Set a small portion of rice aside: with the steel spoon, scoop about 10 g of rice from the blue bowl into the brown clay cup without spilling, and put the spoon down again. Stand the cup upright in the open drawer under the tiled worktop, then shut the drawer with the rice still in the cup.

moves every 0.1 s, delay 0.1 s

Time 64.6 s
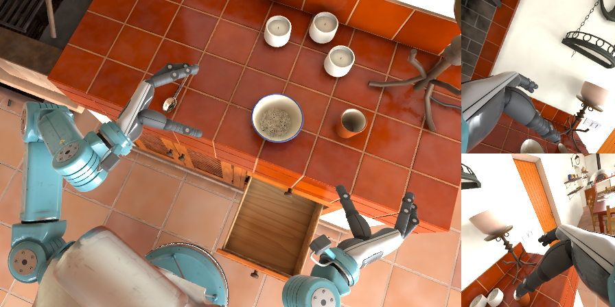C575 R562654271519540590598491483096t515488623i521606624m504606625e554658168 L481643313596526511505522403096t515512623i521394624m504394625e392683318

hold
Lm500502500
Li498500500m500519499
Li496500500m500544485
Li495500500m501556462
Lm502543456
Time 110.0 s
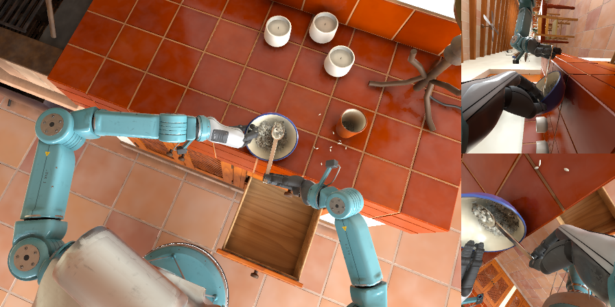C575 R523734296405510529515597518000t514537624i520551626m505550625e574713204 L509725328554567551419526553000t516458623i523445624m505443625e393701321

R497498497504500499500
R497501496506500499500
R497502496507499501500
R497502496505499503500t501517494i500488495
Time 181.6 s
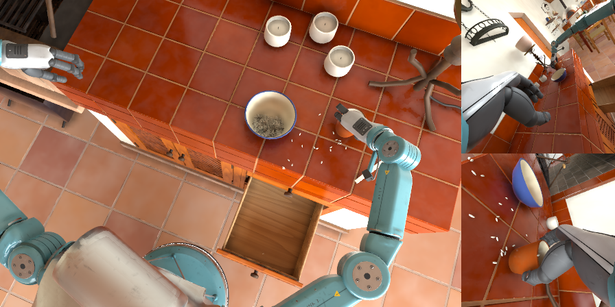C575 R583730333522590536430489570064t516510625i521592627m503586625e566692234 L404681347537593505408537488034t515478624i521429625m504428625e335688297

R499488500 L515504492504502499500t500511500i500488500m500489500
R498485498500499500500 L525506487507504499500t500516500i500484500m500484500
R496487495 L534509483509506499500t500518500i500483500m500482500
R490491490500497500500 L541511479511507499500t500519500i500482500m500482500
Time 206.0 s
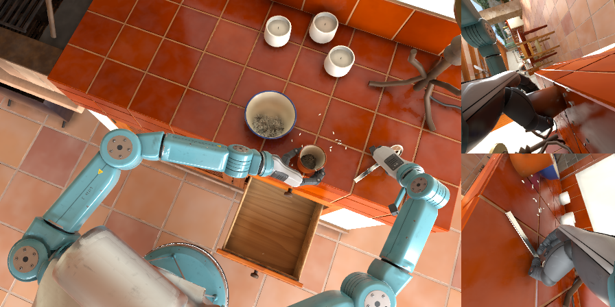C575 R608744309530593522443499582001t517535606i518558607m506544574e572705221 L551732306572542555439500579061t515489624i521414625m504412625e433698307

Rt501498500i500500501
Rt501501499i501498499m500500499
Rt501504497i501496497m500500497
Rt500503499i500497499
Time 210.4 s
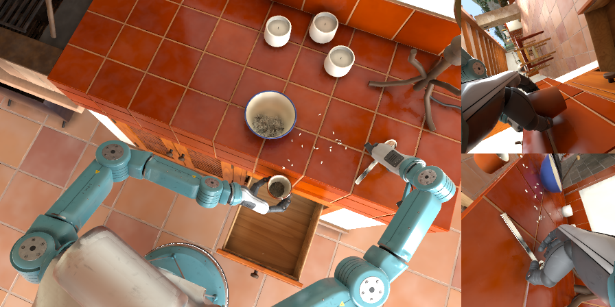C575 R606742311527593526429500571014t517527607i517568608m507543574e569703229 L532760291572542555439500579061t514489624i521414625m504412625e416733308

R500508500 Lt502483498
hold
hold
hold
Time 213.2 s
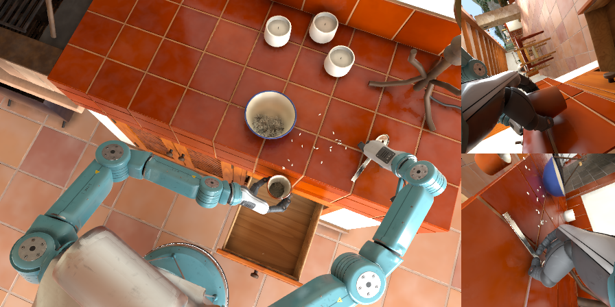C575 R601744315525593528425500566001t517534606i519557607m507544565e568705232 L531760291572542555439500579061t516489624i521414625m504412625e416733308

R484503511499494500500
R485502512499494500500 Lt499483498
R486502511500495500500
R487502510500495500500
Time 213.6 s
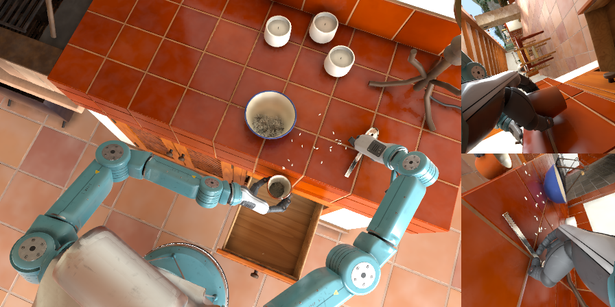C575 R594744321522593530419500559002t517534606i519557607m507545564e565705237 L532760291572542555439500579061t515489624i521414625m504412625e416733308

R489502508500496500500
R492502506500497500500
hold
R499502501
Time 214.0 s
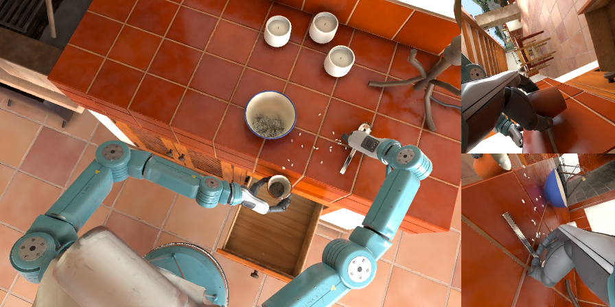C575 R591744323520593532417499555002t517534606i519557607m507545564e563704240 L532760291572542555439500579061t515489624i521414625m504412625e416733308

hold
hold
R495502502
R490502504e503499496
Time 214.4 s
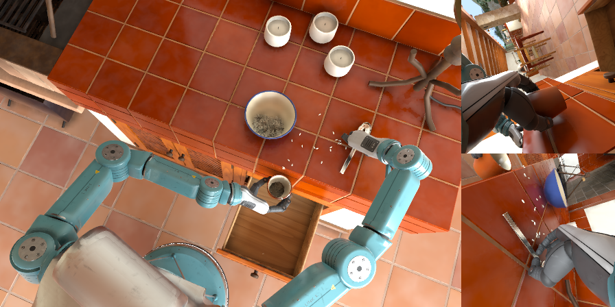C575 R590744323520593532417499555002t517534606i519557607m507545564e563705240 L532760291572542555439500579061t515489624i521414625m504412625e416733308

R488502505e503500496
R488502505e503501498
R488502505500499500500
R487502505
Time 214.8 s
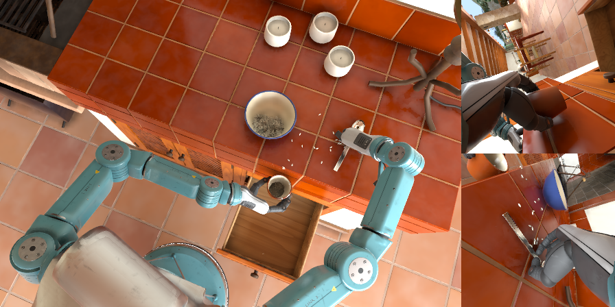C575 R585744325520593532416499555002t517534606i519557607m507545564e564705238 L532760291572542555439500579061t515489624i521414625m504412625e416733308

R487502506
R487502506
R486502506499499500500
R487502505
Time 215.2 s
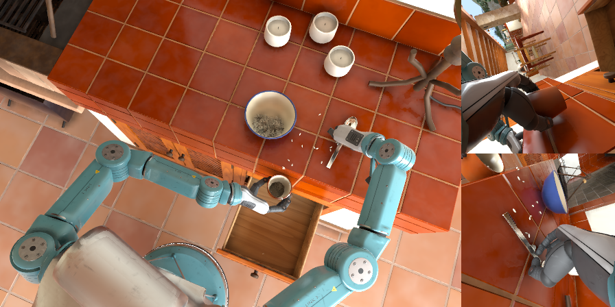C575 R580744328520593531416500554002t517534606i519557607m507545564e564705238 L532760291572542555439500579061t515489624i521414625m504412625e416733308

R487502506500499500500 Lt501484498
R487502505
R486502505
R487502505
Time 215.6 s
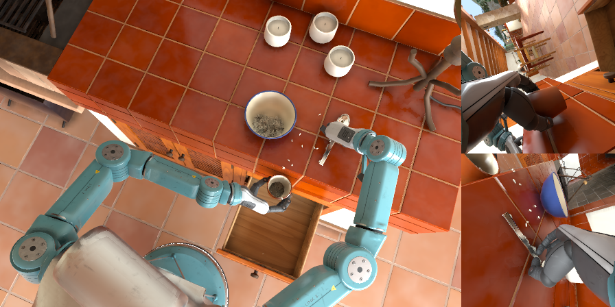C575 R575744330520593532416500554002t517534606i519557607m507545564e564706238 L532760291572542555439500579061t515489624i521414625m504412625e416733308

R487502506
R487502506500499500500
R487502506
R487502505
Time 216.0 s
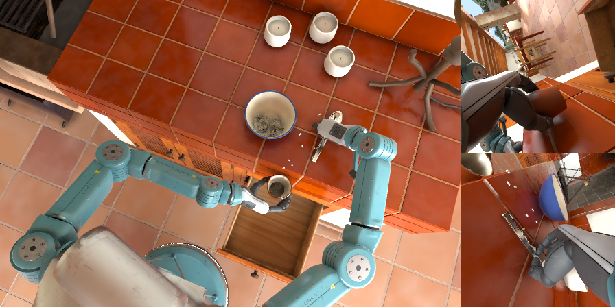C575 R570744332520593532415500553002t517534606i519557607m507545564e563706239 L532760291572542555439500579061t515489624i521414625m504412625e416733308

R487502505
R487502505
R486502506
R487502506
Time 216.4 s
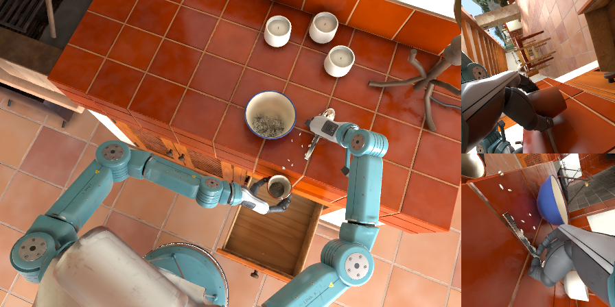C575 R564744335520593532415499553002t517534606i519557607m507545564e563707241 L532760291572542555439500579061t515489624i521414625m504412625e416733308

R488502505500499500500
R490502504
hold
R498502501
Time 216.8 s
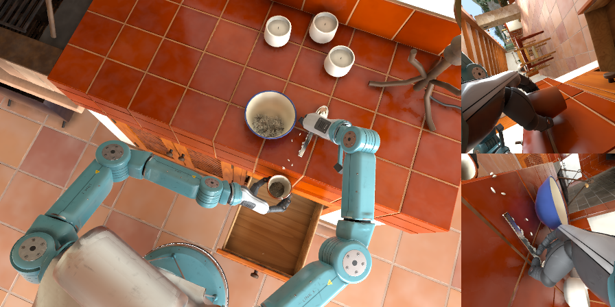C575 R560744336519593532415499552002t517534606i519557607m507545564e562707242 L532760291572542555439500579061t515489624i521414625m504412625e416733308

hold
hold
hold
hold
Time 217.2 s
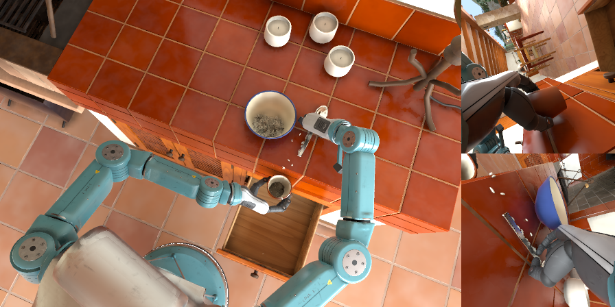C575 R560744336519593532415499552002t517534606i519557607m507545564e562707242 L532760291572542555439500579061t515489624i521414625m504412625e416733308

hold
hold
hold
hold
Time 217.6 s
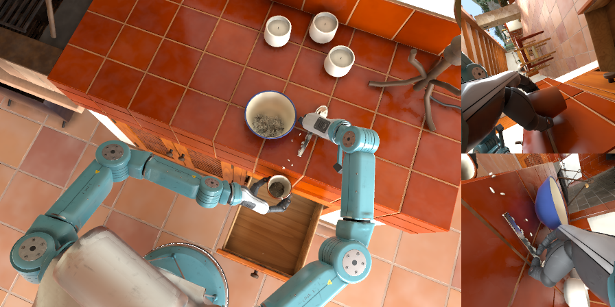C575 R560744336519593532415499552002t517534606i519557607m507545564e562707242 L532760291572542555439500579061t515489624i521414625m504412625e416733308

hold
hold
hold
hold
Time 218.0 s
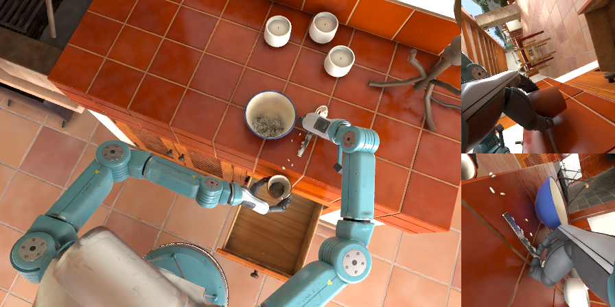C575 R560744336519593532415499552002t517534606i519557607m507545564e562707242 L532760291572542555439500579061t515489624i521414625m504412625e416733308

hold
hold
hold
hold
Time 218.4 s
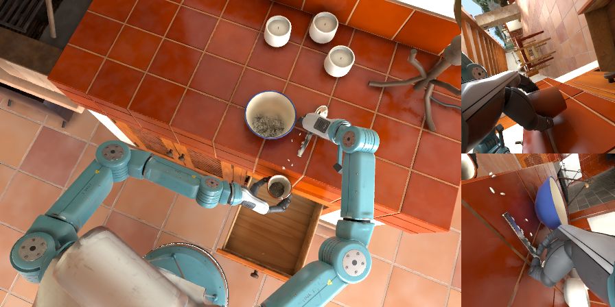C575 R560744336519593532415499552002t517534606i519557607m507545564e562707242 L532760291572542555439500579061t515489624i521414625m504412625e416733308

hold
hold
hold
hold
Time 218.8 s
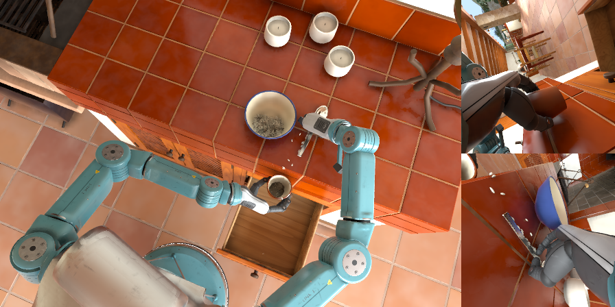C575 R560744336519593532415499552002t517534606i519557607m507545564e562707242 L532760291572542555439500579061t515489624i521414625m504412625e416733308

hold
hold
hold
hold
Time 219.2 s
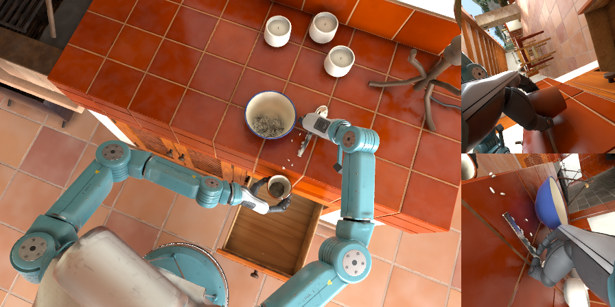C575 R560744336519593532415499552002t517534606i519557607m507545564e562707242 L532760291572542555439500579061t515489624i521414625m504412625e416733308

R504502498499502499500
R510502496499504499500e504496495
R517502494500506500500
R520502493500508500500
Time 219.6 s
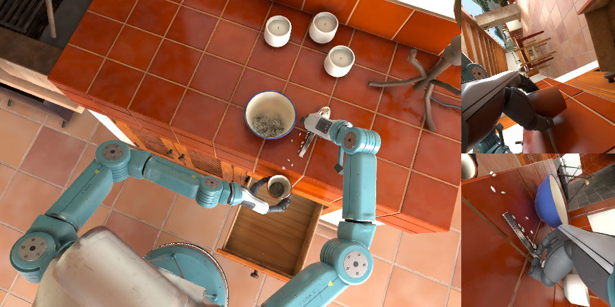C575 R564744335521593531418500557002t517534606i519557607m507545564e563706240 L531760291572542555439500579061t515489624i521414625m504412625e416733308

R520502495500512500500
R520502496500516500500
R520502497500518500500
R521502497499519500500 Lt502483499m500506499
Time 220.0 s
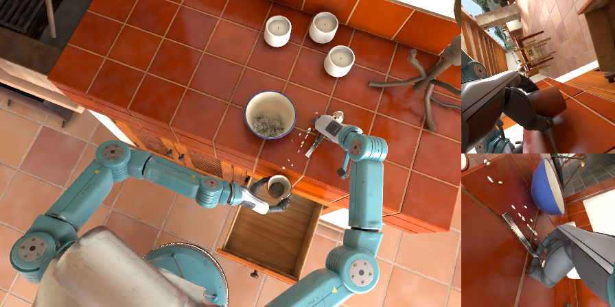C575 R572744333527593526431499573002t517534606i519557607m507545564e566705235 L531760291572542555439500579061t515489624i521414625m504412625e416733308

R520502498499519500500
R520502498500519499500
R520502499500519499500
R519502499500520500500e502493498
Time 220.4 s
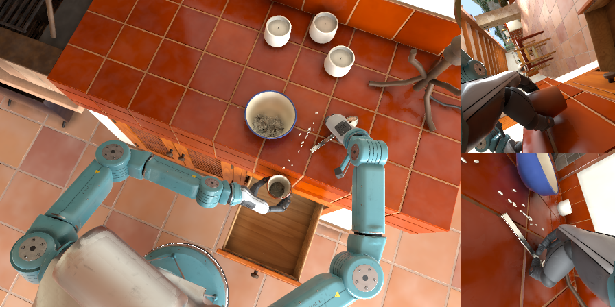C575 R579744332532593519451500587002t517534606i519557607m507545564e567705234 L532760291572542555439500579061t516489625i521414625m504413625e416733308

R517502501500520500500
R515501502500519500500 Lt499483498
R512501504500519499500
R511502505500520499500
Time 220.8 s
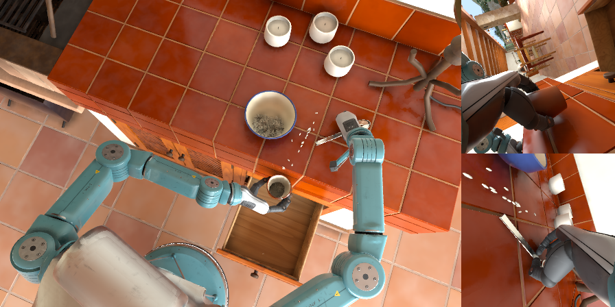C575 R586744332536593509477500597002t517534606i519557607m507545564e567702234 L532760291572542555439500579061t516489625i521414625m504413625e416733308

R511502505500520500500
R512502505500519500500
R511502505500519499500
R511502505500519499500
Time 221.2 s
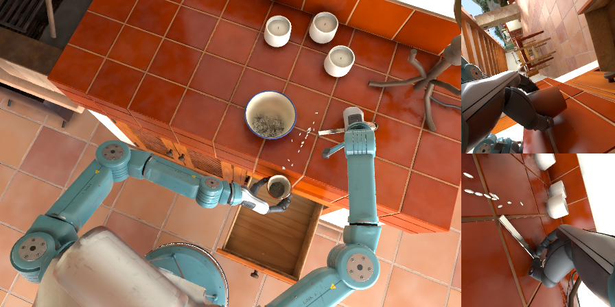C575 R590744334537593497508500600002t517534606i519557607m507545564e563701240 L532760291572542555439500579061t516489625i521414625m504413625e416733308

R511501505500518500500
R510501504499516500500
R507502503499513499500
R505501502500509499500
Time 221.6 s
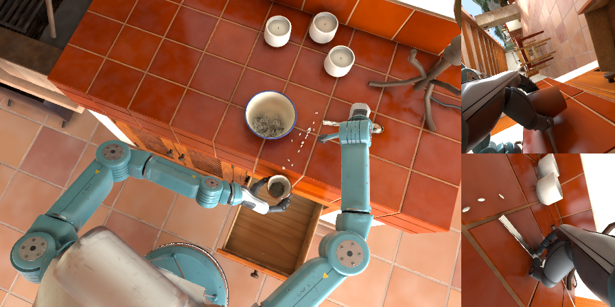C575 R594744335535593489529500596002t517534606i519557607m507545564e559700245 L532760291572542555439500579061t516489625i521414625m504413625e416733308

R503501501500505500500
R502502500500502500500
hold
hold
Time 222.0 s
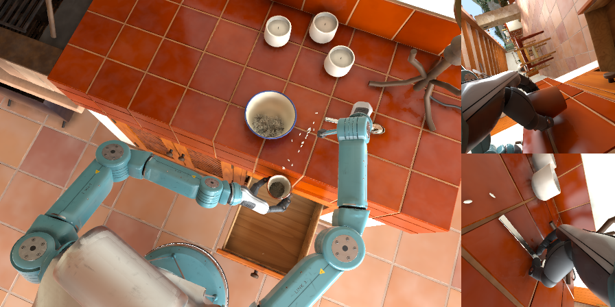C575 R595744336535593487535500594002t517534606i519557607m507545564e557700248 L531760291572542555439500579061t516489625i521414625m504413625e416733308

R497502502500504500500 L501504501
R493502504500509500500 L501508501
R487501508500513500500t502504498i500496499 L501511501
R484501509500514500500 L501511502
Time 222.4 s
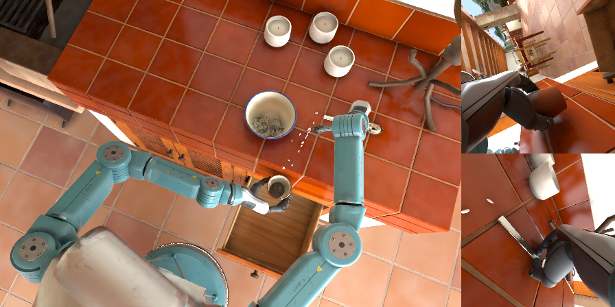C575 R593744337534593484543500590002t516534606i519557607m507545564e556700250 L532762291572542555439500579061t516489625i521414625m504413625e416734308

R482502509500510500500 L501511502
R480502508499505500500e485496513 L502510502
R478502509499503500500 L502509502
R478502508 L501508501
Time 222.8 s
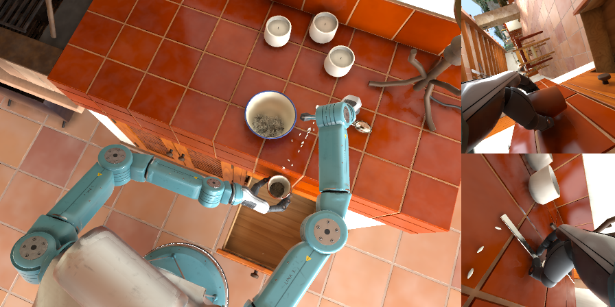C575 R585744340531593480554500584002t517534606i518557608m507545564e549699257 L533767292572542555439500579061t516489625i521414625m504413625e416736306

R482502501
R486502494 L500502500
R489502488
R490502485500499500500
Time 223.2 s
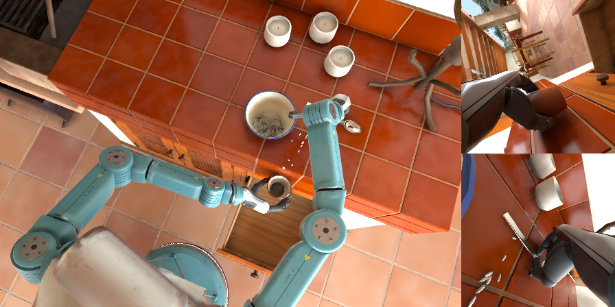C575 R578744340531593480555500583002t517534606i518557608m507545564e548698257 L533769292572542555439500579061t516489625i521414625m504413625e416738306

R491502484
R491502484 Lt499483498m501505500
R491502484499499501500
R491502483
